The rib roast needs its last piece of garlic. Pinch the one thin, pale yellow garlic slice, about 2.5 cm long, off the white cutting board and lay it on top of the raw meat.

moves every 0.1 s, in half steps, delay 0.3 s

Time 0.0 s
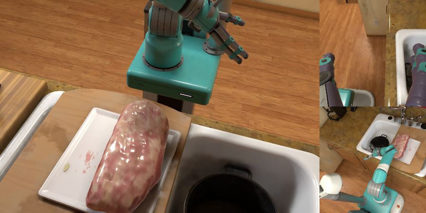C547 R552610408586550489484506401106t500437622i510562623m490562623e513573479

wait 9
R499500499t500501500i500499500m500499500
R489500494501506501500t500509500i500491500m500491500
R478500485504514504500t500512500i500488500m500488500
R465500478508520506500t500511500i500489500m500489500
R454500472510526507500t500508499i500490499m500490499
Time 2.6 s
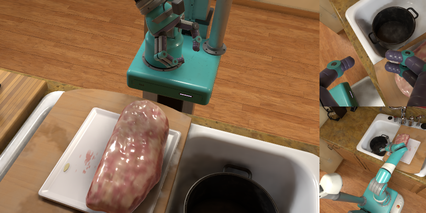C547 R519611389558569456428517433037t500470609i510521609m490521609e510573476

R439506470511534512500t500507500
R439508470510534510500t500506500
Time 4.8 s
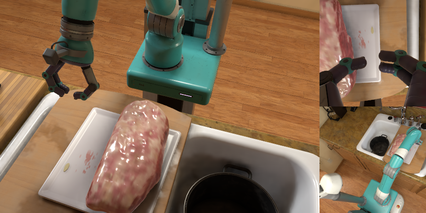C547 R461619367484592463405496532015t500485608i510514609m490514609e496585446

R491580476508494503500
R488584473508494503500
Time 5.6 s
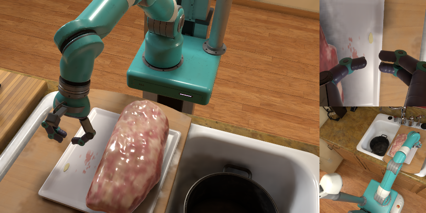C547 R458648359482595473404489525015t500485608i510514609m490514609e493595435

R499512496
hold
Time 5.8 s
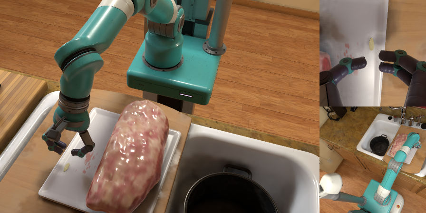C547 R457655356481595475404487524015t500485608i510514609m490514609e492598432

hold
hold
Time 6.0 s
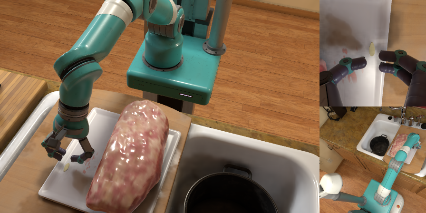C547 R456658355481595475404487523015t500485608i510514609m490514609e492600430

R499510490501500499500
R499520482
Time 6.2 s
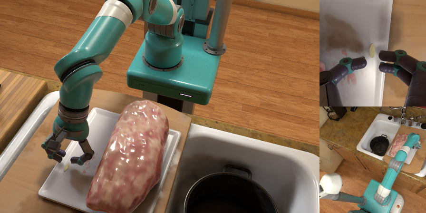C547 R456658355481595475404486523015t500485608i510514609m490514609e492600430

R499522482
R499518490
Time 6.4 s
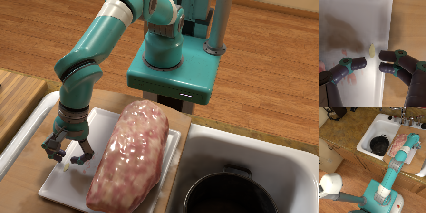C547 R456658355481595475404486523015t500485608i510514609m490514609e492600430

R499512496
R499510499t500504500i500496501m500496501
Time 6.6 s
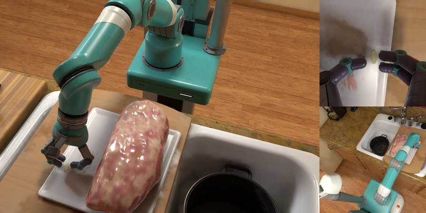C547 R456661353481595476403487523015t500485608i510514609m490514609e491603428

R501508499t500505500
R504506499i500495500m500495500
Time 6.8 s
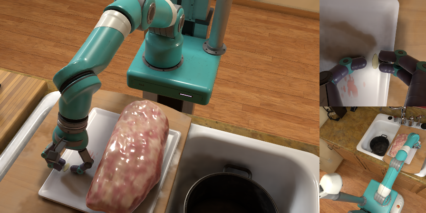C547 R456663352481595476403487523015t500485608i510514609m490514609e491605427

Rt500503501i500495500m500495501
Rt500503501i500494500
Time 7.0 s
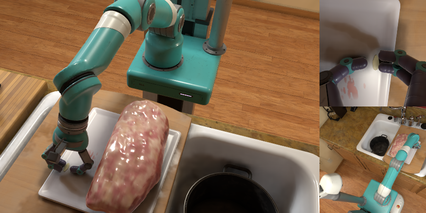C547 R456663352481595476403487523012t500487608i510513609m490513609e491605427

Ri500495500m500496501
R501506501501502499500t500499500m500500501
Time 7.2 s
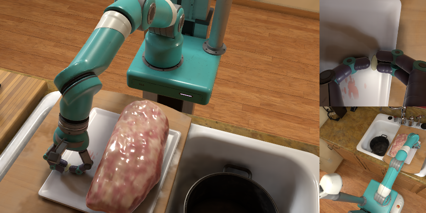C547 R456663352481595476403487522006t500490608i510510609m490511608e491605427

R507506516506502494500t500501498i500499498m500498499
R512508533512500492500i500500499
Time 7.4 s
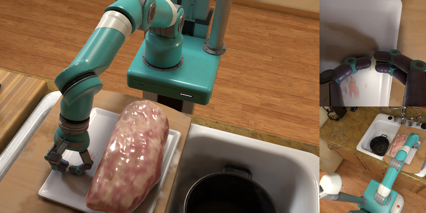C547 R457663352481595476403487522003t500491608i510507610m490509609e491605427

R513506543513500490500t500502499i500499499m500497500
R512506541513500490500m500498500
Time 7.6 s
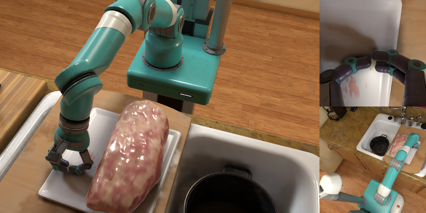C547 R457663352482595476404487523002t500491608i510505609m490509609e491605427

R509504527t500501500i500499500m500499500
Rt500499500i500501500m500501500
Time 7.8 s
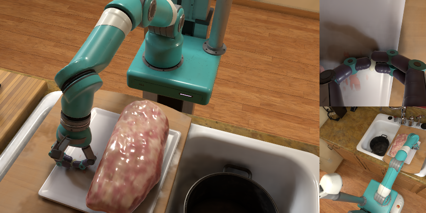C547 R458663356485597480403489522002t500490607i510505608m490509608e491603428

Rt500497500i500503500m500502500
Rt500496500i500505500m500504500
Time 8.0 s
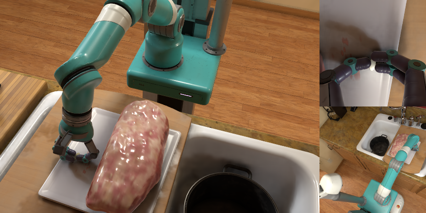C547 R460663360488598484403491522002t500491608i510504608m490509608e491601429

Rt500494501i500506500m500505500
Rm500505501
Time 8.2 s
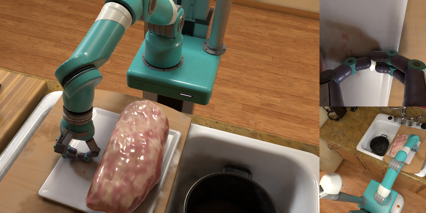C547 R460663361488598485403491522002t500491607i510505608m490509608e491601430

Rt500495502m500504501
Rt500495502m500504501
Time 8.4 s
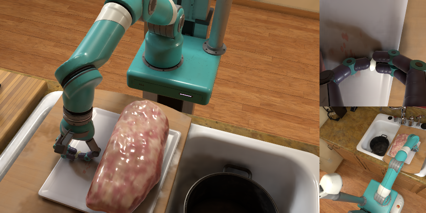C547 R460664361488598485403492522006t500489607i510507608m490510608e491601430

hold
Rt500496502
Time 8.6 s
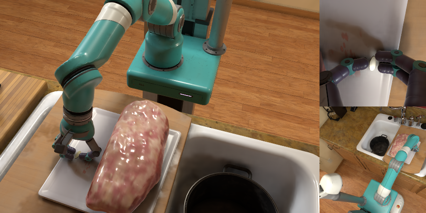C547 R460664361488598485403492522011t500486607i510511608m490513608e491601430

Rm500502501
R500504500
Rm500501501
hold
R500502500501502499500t500497503
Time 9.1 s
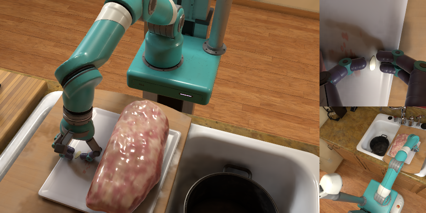C547 R460663361488598485403492522015t500484607i510511608m490515608e491601430

R501498501510508490500m500500501
R504492504519514485500
R503492506522518482500t500499501m500498500
R504496507519518485500t500502500i500503501
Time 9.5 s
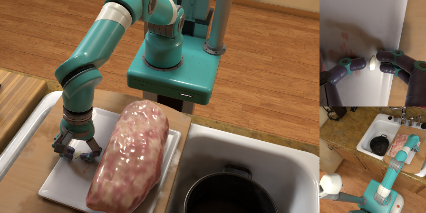C547 R460663361488598485403492522015t500484607i510511608m490516608e491601430

R504504504512510489500t500503499
R501508501504504496500
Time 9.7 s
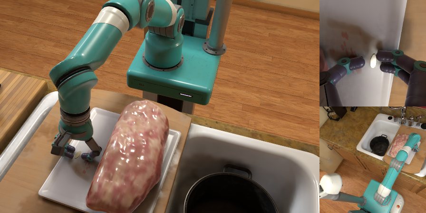C547 R460663361493599492404496527017t500482609i510511608m490516609e490606427

R501510501
R500510500t500505499i500496500m500496500
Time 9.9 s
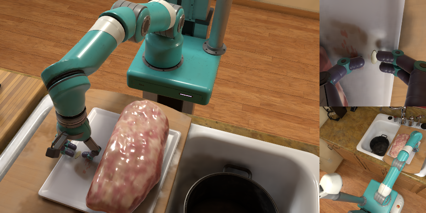C547 R461662362499600499406499533017t500482609i510511608m490515609e487613423

R501506499i500495500
R501504499t500504500m500495500
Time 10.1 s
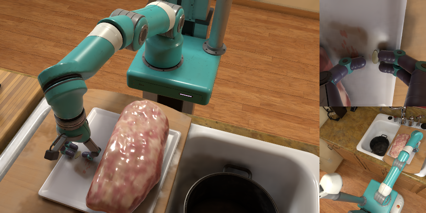C547 R461663362501600501406500534015t500484609i510513609m490514609e487616422

Rt500504500i500495500m500495500
Ri500495500m500495500
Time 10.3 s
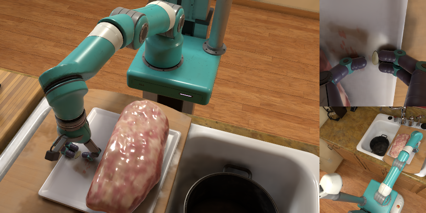C547 R461664363500600501406500534014t500485608i510513609m490513609e487615422

Rt500503500i500495500m500495500
Rt500499500i500499500m500499500
